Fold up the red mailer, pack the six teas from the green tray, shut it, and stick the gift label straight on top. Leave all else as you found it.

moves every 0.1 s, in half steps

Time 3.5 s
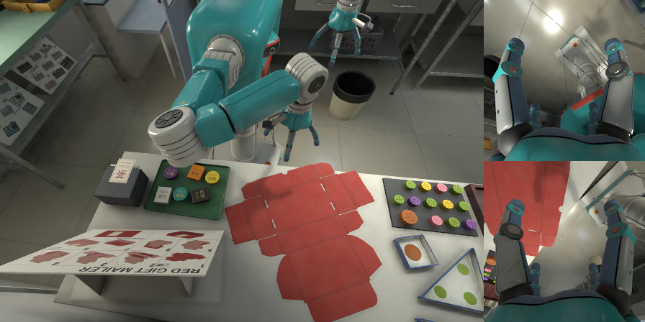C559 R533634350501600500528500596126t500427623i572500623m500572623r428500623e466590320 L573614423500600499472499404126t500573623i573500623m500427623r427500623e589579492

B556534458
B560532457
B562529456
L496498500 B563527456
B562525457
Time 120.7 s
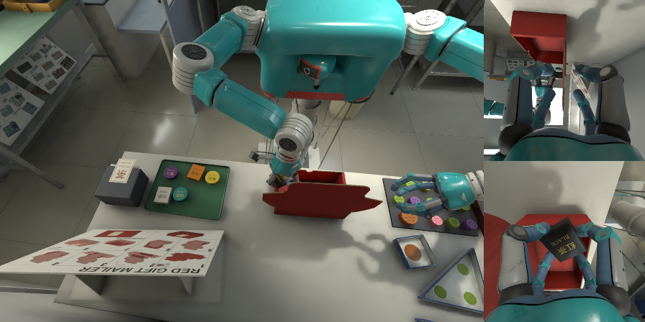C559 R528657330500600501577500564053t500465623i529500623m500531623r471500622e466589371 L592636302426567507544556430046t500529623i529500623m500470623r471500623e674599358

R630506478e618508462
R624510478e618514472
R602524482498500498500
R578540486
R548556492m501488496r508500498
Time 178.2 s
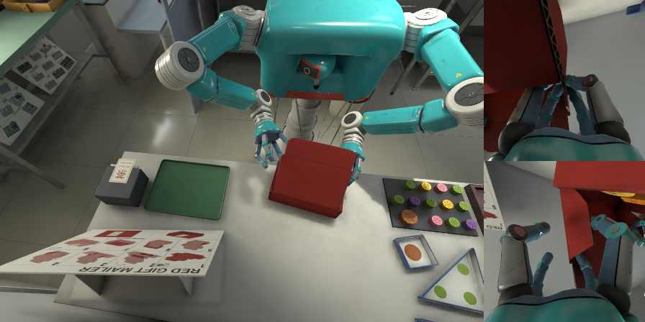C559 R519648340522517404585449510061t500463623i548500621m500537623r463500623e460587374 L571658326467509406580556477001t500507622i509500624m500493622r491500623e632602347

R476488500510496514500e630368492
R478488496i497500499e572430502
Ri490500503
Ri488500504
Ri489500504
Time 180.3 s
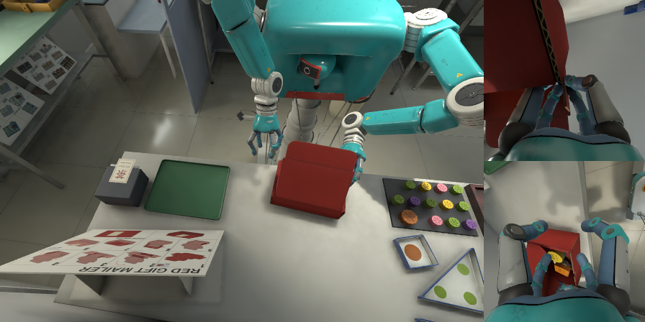C559 R515660359497589455591520535064t500461623i539500623m500538623r461500623e484546388 L572658325468509406580556478001t500507622i509500623m500493622r491500623e633602347

R584552546520492524500e618538450 Li483502490m502513492r517502490
R590548528514494516500 Li483502490m502513492r517502490
R588540512508496510500 Li483502490m502513492r517502490
R572528490504498504500 Li483502490m502513492r517502490
R550516474502498502500 Lt501490494i483502490m502513492r517502490
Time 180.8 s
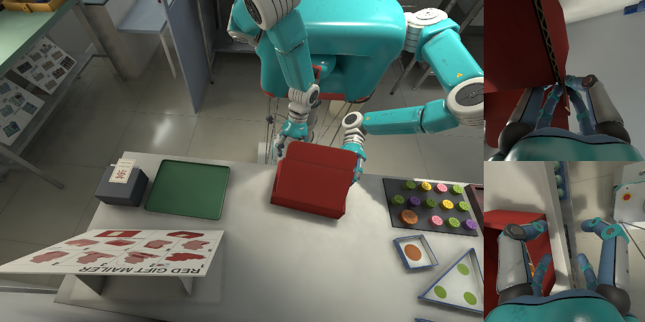C559 R537671362489593464587527541064t500461623i539500623m500538623r461500623e512555380 L572658325468509406580556478001t500507622i509500623m500493622r491500623e633602347

R528508466502496500500 L500502496t501490494i483502490m502513492r517502490
R510502466500492500500 L500502494t501490494i483502490m502513492r517502490
R496498468500490500500 L498502492t501490494i483502490m502512492r517502490
R488498470500490500500 L498502490i483502490m502512492r517502490
R486498470500488498500 L498502490i483502490m502512492r517502490
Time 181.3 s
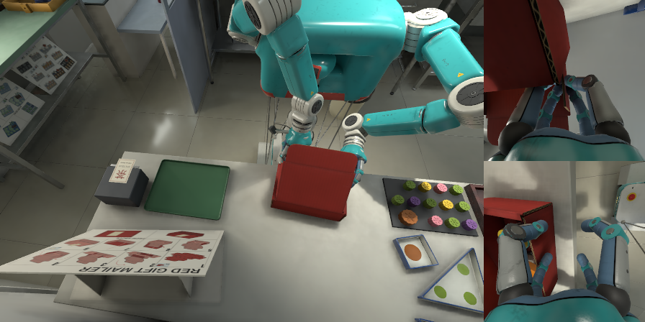C559 R538672353491593464583527548064t500461623i539500623m500538623r463500623e512557379 L572658323468509406580555478001t500507622i509500623m500492622r491500623e633602347

R484498472500488500500 L496500492t501490494i483502490m502513493r517502490e494492500
R486494478500488500500r497500500 L496500494t501490494i483502490m502513493r517502490
R488490484498490500500r496500500e474500496 L496500494t501490494i483502490m502513492r517502490
R496476498498494500500e468492500 Lt501490494i483502490m502513492r517502490
R504460510500496500500r495500500 Lt501491494i483502490m502513492r517502490
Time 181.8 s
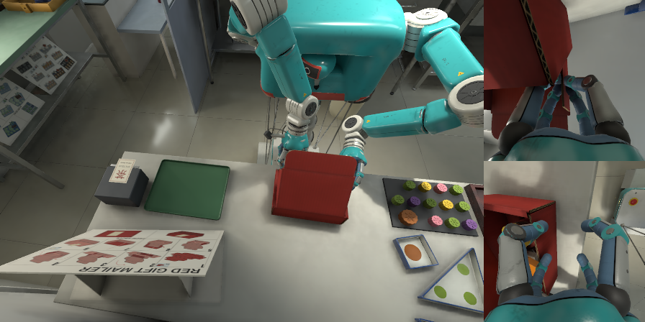C559 R535669350495593463579527555064t500461623i539500623m500538623r460500623e506557378 L571658321468509406580556478001t500506622i509500624m500492622r491500623e633601347

R512440516r499500500 L500500500t501491494i483502490m502513492r517502490
R516426518 Lt501491494i483502490m503513492r517502490
R514432514r501500500 Lt501491494i483502490m503513492r517502490
R508452510r501500500 Lt501491494i483502490m503513492r517502490
R504474504 Lt501491494i483502490m503513492r517502490
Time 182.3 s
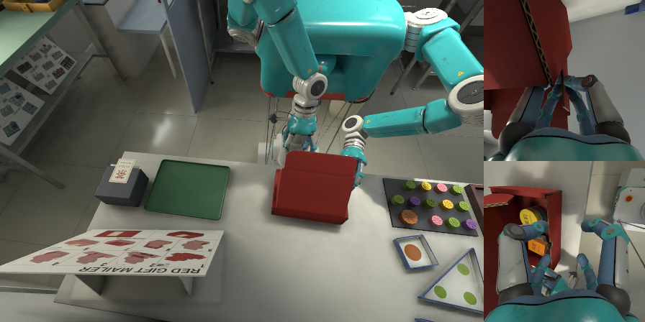C559 R538654353495593463578527556064t500461623i539500623m500538623r460500623e503545387 L571658321468509406580556478001t500506622i509500624m500492622r491500623e633601347

Lt501491494i483502490m503513492r517502490
Lt501491494i483502490m503513492r517502490
Lt501491494i483502490m503513492r517502490
Lt501491494i483502490m503513492r517502490
Lt501491494i483502490m503513492r517502490
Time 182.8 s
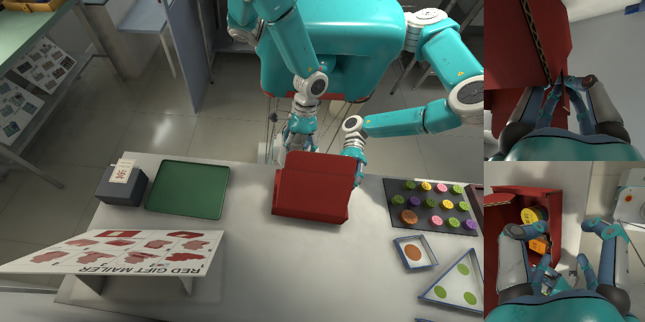C559 R539654353495593463578527556064t500461623i539500623m500538623r460500623e503545388 L571658321468509406580556478001t500506621i509500624m500492622r491500623e633601347

Lt501491494i483502490m503513492r517502490
R500498500 Lt501491494i483502490m503513492r517502490
Lt501491494i483502490m503513492r517502490
Lt501491494i483502490m503513492r517502490
Lt501491494i483502490m503513492r517502490
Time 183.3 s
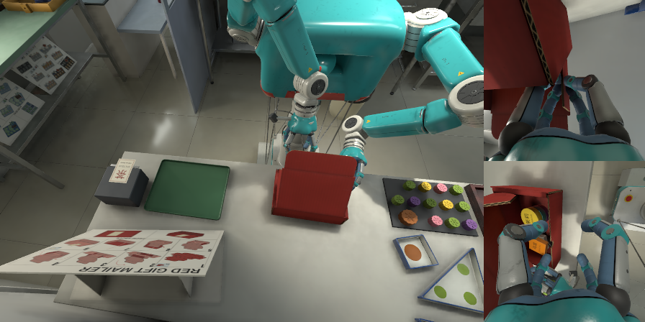C559 R538654353495593463578527556064t500461623i539500623m500538623r460500623e503545388 L571658321468509406580556478001t500506621i509500624m500492622r491500623e633601347

Lt501491494i483502490m503513492r517502490
R502486500 Lt501491494i483502490m503513492r517502490
R504466496504502498500 Lt501491494i483502490m503513492r517502490
R508438490510504498500 Lt501491494i483502490m503513492r517502490
R512408486516502498500 Lt501491494i483502490m503513492r517502490
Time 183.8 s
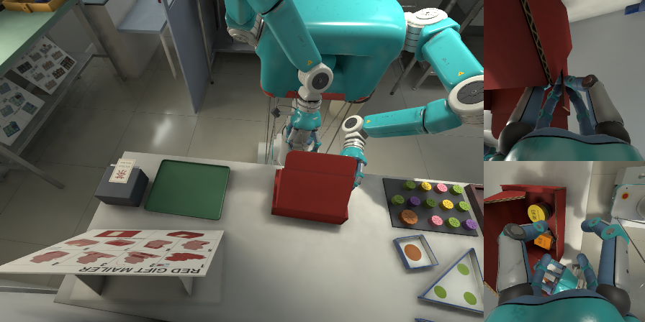C559 R540645352495595468580523556064t500461623i539500623m500538623r460500623e498543390 L571658321468509406580556478001t500506621i509500624m500492622r491500623e633601347

R516392476520502496500 Lt501491494i483502490m503513492r517502490
R516390464522504496500e454506500 Lt501491494i483502490m503513492r517502490
R516406446520502498500e484516486 Lt501491494i483502490m503513492r517502490
R514430428518502498500e506528470 L500500502t501491494i483502490m503513492r517502490
R508462412514502498500e520542456 Lt501491495i483502490m503513492r517502491
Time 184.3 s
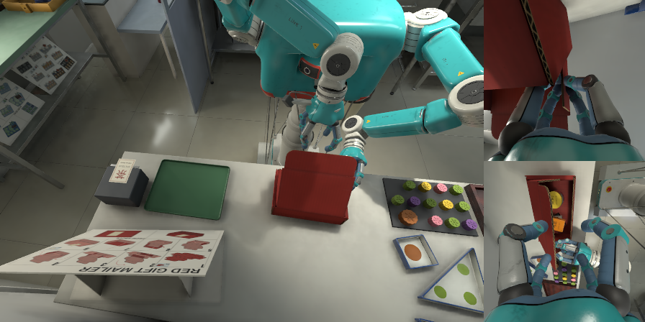C559 R543621338498599486581510557064t500461623i539500623m500538623r460500623e489545388 L571658321468509406580556478001t500506621i509500624m500492622r491500623e633601347

R504494402510500498500e530554448 Lt501491495i483502490m503513492r517502491
R500520414506500500500 Lt501491494i483502490m504513492r517501490
R498534440 Lt501491494i483502490m504513492r517501490
R498538472500500500500 Lt501491494i483501490m504513492r517501490
R502534502 Lt501491494i483501490m504513492r517501490
